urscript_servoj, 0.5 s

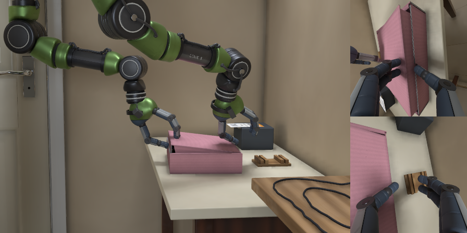R joints -9 23 54 22 -78 11, 653 -74 86, 58 21 -78, 80 -31 51, 40, tips 0 -30 146, 12 27 147, -12 27 146. L joints -31 -8 90 0 -76 -2, 447 -3 73, 60 -39 -70, -59 38 -71, 27, tips 0 20 145, 12 -24 147, -12 -23 146. Torso joints 782. Base. Camera -86 -1463 366, 35 93 -14, 94 -35 1
servoj([-0.1553, 0.3968, 0.9430, 0.3840, -1.3683, 0.1895]) # right
rq_move(174) # right
set_thumb([0.000, -0.030, 0.146]) # right
set_index([0.012, 0.027, 0.147]) # right
set_middle([-0.012, 0.027, 0.146]) # right
servoj([-0.5397, -0.1381, 1.5642, 0.0032, -1.3302, -0.0363]) # left
rq_move(201) # left
set_thumb([0.000, 0.020, 0.145]) # left
set_index([0.012, -0.024, 0.147]) # left
set_middle([-0.012, -0.023, 0.146]) # left
set_torso([0.782])
set_base([0.000, 0.000, 0.0000])

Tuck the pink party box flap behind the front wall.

servoj([-0.1563, 0.4053, 0.9216, 0.3838, -1.3594, 0.1856]) # right
rq_move(166) # right
set_thumb([0.000, -0.034, 0.147]) # right
set_index([0.012, 0.027, 0.146]) # right
servoj([-0.5181, -0.1229, 1.4679, 0.0062, -1.2545, -0.0585]) # left
rq_move(199) # left
set_thumb([0.000, 0.026, 0.146]) # left
set_index([0.012, -0.018, 0.146]) # left
set_middle([-0.012, -0.021, 0.146]) # left
set_base([0.000, 0.000, 0.0004])
